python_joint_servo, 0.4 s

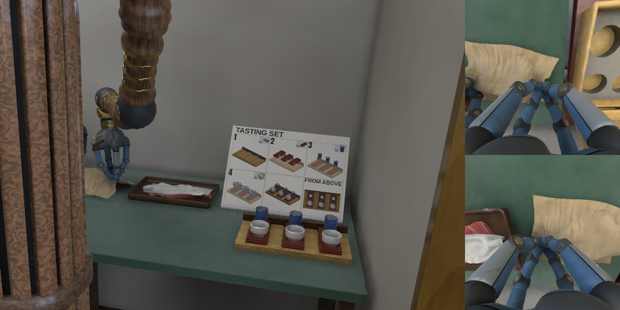R joints -24 33 -15 58 4 -93 -5, 669 100 59, 0 -8 -100, 75 65 -6, 8, tips 0 -14 180, 8 -2 180, 0 14 178, -10 1 178. L joints 6 19 -2 82 2 -100 -52, 680 278 75, 0 -3 -100, -66 75 -2, 2, tips 0 10 180, 11 2 180, -1 -11 180, -11 -2 182. Torso joints 561. Base. Camera -776 -558 617, 95 14 -28, 17 -98 6
right.servo_j([-0.416, 0.579, -0.263, 1.005, 0.077, -1.616, -0.079])
right.gripper.move(0.008)
right.move_thumb(0.000, -0.014, 0.180)
right.move_index(0.008, -0.002, 0.180)
right.move_middle(0.000, 0.014, 0.178)
right.move_ring(-0.010, 0.001, 0.178)
left.servo_j([0.106, 0.326, -0.044, 1.425, 0.041, -1.747, -0.905])
left.gripper.move(0.002)
left.move_thumb(0.000, 0.010, 0.180)
left.move_index(0.011, 0.002, 0.180)
left.move_middle(-0.001, -0.011, 0.180)
left.move_ring(-0.011, -0.002, 0.182)
torso.move(0.561)
base.move(0.000, 0.000, 0.000)

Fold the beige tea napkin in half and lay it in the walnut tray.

right.servo_j([-0.386, 0.539, -0.245, 1.119, 0.115, -1.646, -0.126])
right.gripper.move(0.000)
right.move_thumb(0.000, 0.002, 0.171)
right.move_index(-0.013, 0.000, 0.166)
right.move_middle(0.000, -0.005, 0.167)
right.move_ring(0.008, 0.000, 0.167)
left.servo_j([0.100, 0.327, -0.050, 1.443, 0.021, -1.765, -0.887])
left.gripper.move(0.000)
left.move_thumb(0.000, -0.006, 0.171)
left.move_index(-0.010, 0.000, 0.166)
left.move_middle(0.000, 0.011, 0.166)
left.move_ring(0.013, 0.000, 0.166)
